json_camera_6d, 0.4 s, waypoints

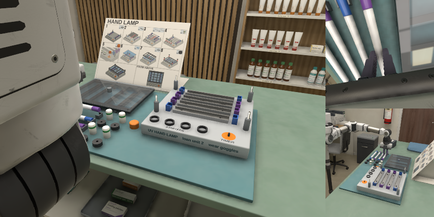R -305 -22 756, -1 88 48, 37 -44 82, 15. Base. Camera 394, 1 -88 -48
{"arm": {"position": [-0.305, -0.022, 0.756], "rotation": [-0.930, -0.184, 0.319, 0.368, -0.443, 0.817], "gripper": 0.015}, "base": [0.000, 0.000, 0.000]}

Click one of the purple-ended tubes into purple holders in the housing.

{"arm": {"position": [-0.295, -0.092, 0.718], "rotation": [-0.926, -0.191, 0.326, 0.378, -0.442, 0.814], "gripper": 0.000}, "base": [0.000, 0.000, 0.000]}
